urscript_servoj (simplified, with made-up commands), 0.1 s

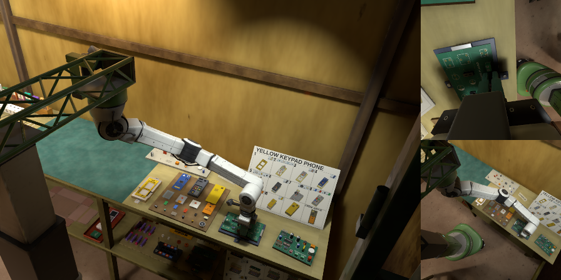R joints 37 56 79 56 -56 -79 -5, 508 -541 891, 0 -1 -100, -100 -4 0, 9. Torso joints 592. Base. Camera -507 -770 2084, 76 32 -57, 43 -90 7
servoj([0.6511, 0.9843, 1.3716, 0.9758, -0.9766, -1.3817, -0.0941])
rq_move(231)
set_torso([0.592])
set_base([0.000, 0.000, 0.0000])

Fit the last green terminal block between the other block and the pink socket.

servoj([0.6528, 0.9820, 1.3709, 0.9704, -0.9751, -1.3771, -0.0908])
rq_move(238)
set_base([0.000, 0.000, 0.0005])
